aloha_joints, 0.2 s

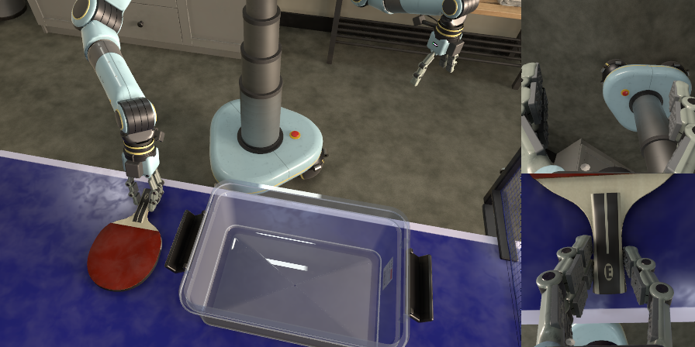R joints 1 51 85 40 -72 43, 417 -602 15, 22 -21 -95, -70 -71 -1, 29. L joints 27 0 90 0 -115 0, 501 242 71, 0 0 -100, 0 -100 0, 104. Torso joints 451. Camera 1048 -696 885, -51 34 -79, 55 84 1
[0.468, 0.001, 1.575, 0.001, -2.008, 0.002, 1.00, 0.016, 0.892, 1.480, 0.692, -1.261, 0.750, 0.28, 0.451]

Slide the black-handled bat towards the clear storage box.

[0.468, 0.000, 1.574, 0.001, -2.007, 0.001, 1.00, 0.016, 0.891, 1.478, 0.691, -1.259, 0.747, 0.01, 0.451]
